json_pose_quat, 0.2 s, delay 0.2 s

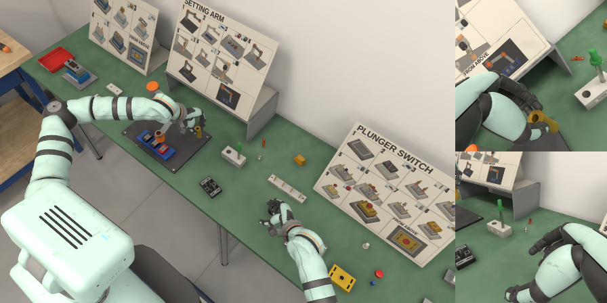R 460 -131 145, -17 67 -73, 97 25 0, 35, tips 13 7 105, 12 72 106, 5 36 62. L 554 225 176, 1 -14 -99, -100 0 -1, 15, tips 13 -24 104, 19 -50 105, 5 -53 105. Base. Camera 96 -277 1089, 41 34 -85, 63 -78 0
{"right": {"position": [0.460, -0.131, 0.145], "rotation": [0.293, -0.568, -0.735, -0.227], "gripper": 0.035, "thumb": [0.013, 0.007, 0.105], "index": [0.012, 0.072, 0.106], "middle": [0.005, 0.036, 0.062]}, "left": {"position": [0.554, 0.225, 0.176], "rotation": [0.046, 0.706, -0.705, 0.051], "gripper": 0.015, "thumb": [0.013, -0.024, 0.104], "index": [0.019, -0.050, 0.105], "middle": [0.005, -0.053, 0.105]}, "base": [0.000, 0.000, 0.000]}

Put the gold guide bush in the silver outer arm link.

{"right": {"position": [0.460, -0.132, 0.145], "rotation": [0.292, -0.568, -0.735, -0.227], "thumb": [0.013, 0.006, 0.105], "index": [0.013, 0.073, 0.106], "middle": [0.005, 0.036, 0.061]}, "left": {"position": [0.501, 0.298, 0.208], "rotation": [0.049, 0.706, -0.705, 0.048], "gripper": 0.001, "thumb": [0.013, -0.037, 0.100], "index": [0.019, -0.045, 0.103], "middle": [0.005, -0.045, 0.102]}}
